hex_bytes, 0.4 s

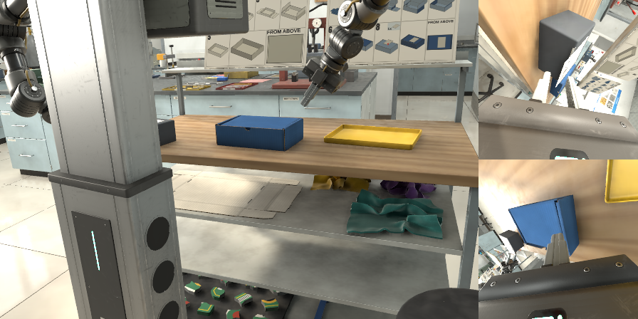R 191 198 1206, -50 82 28, 72 57 -39, 0. L -377 252 1248, 82 39 42, 25 -90 35, 30. Base. Camera 331, -2 29 96, 100 5 0

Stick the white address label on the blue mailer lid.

800800800800800800FFC8258848477F77F8803FFF800800800
